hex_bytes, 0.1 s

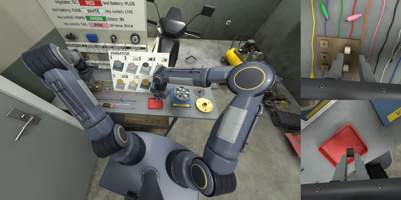R 57 584 363, 0 100 0, 83 0 -56, 13. L -433 584 511, 0 100 0, 2 0 -100, 28. Base. Head 17 59. Camera 676, 0 85 52, 100 0 0

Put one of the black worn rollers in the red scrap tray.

7FB7FA865800800800E73800800800800800800BDE800800800800800
